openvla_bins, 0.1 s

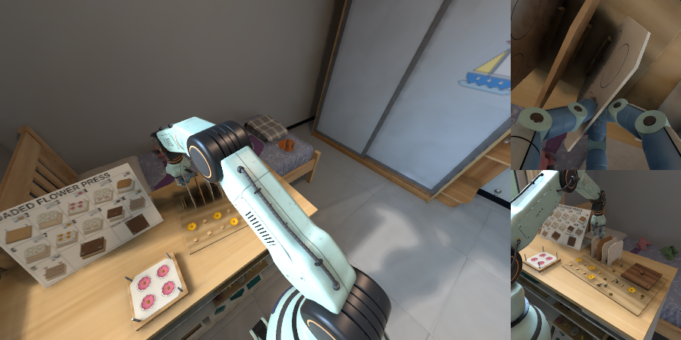R -320 52 801, -6 63 77, -87 35 -35, 0, tips 0 -8 146, 4 4 146, -6 4 145. Base. Camera 751, 0 -72 -70

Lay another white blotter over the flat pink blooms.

128 119 117 128 128 128 49 128 128 128 128 128 128 128 128 128 128 128 128
